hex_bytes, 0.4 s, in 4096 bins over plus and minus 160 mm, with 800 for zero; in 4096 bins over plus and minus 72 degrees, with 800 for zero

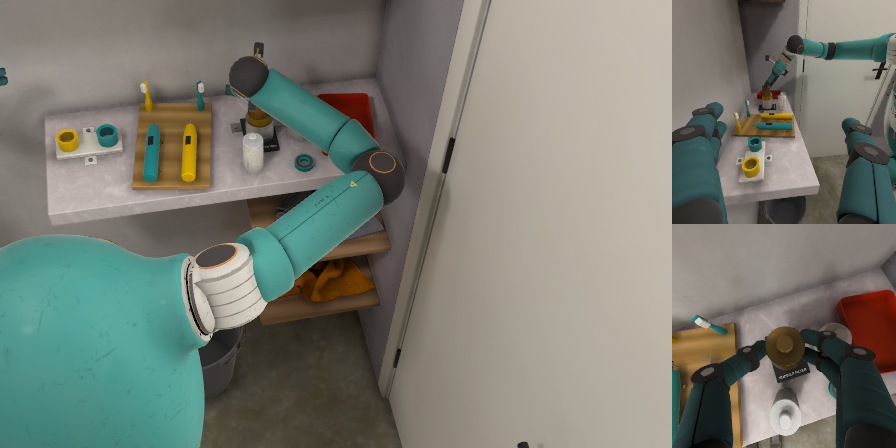R -83 1232 1236, 2 79 61, 100 0 -4, 33, tips 0 -25 144, 12 25 146, -12 25 146. L -551 1142 1087, 99 7 12, 11 6 -99, 126, tips 0 75 145, 12 -74 147, -12 -74 147. Base. Camera 1357, 5 80 60, 100 -6 0

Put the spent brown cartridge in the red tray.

98B80D5EA7F17FE817DC1800800800800800800800800800800800800800800800000800800800800800800800800800800800800
